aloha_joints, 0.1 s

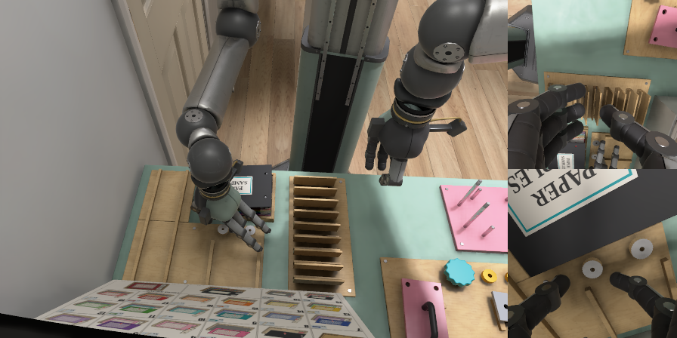R joints 0 -1 -1 91 -36 -91 -45, 453 -180 40, 1 0 -100, 14 99 0, 41, tips 0 -33 145, 23 99 133, 0 26 146, -23 99 133. L joints 88 30 -112 127 -72 -16 17, 353 119 217, 1 0 -100, 98 20 1, 15, tips 0 17 145, 23 -16 147, 0 -15 147, -23 -16 147. Torso joints 914. Base. Camera 793 0 783, -55 -17 -82, -26 96 -2
[1.531, 0.517, -1.963, 2.214, -1.258, -0.283, 0.296, 0.12, 0.000, 0.017, 0.145, 0.023, -0.016, 0.147, 0.000, -0.015, 0.147, -0.023, -0.016, 0.147, 0.008, -0.010, -0.013, 1.588, -0.636, -1.586, -0.777, 0.33, 0.000, -0.033, 0.145, 0.023, 0.099, 0.133, 0.000, 0.026, 0.146, -0.023, 0.099, 0.133, 0.914, 0.000, 0.000, 0.000]

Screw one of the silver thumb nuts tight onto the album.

[1.531, 0.517, -1.963, 2.214, -1.258, -0.283, 0.296, 0.12, 0.000, 0.017, 0.145, 0.023, -0.016, 0.147, 0.000, -0.016, 0.146, -0.023, -0.016, 0.147, 0.009, -0.010, -0.013, 1.588, -0.636, -1.586, -0.777, 0.35, 0.000, -0.032, 0.145, 0.023, 0.103, 0.129, 0.000, 0.030, 0.146, -0.023, 0.103, 0.129, 0.914, 0.000, 0.000, 0.000]
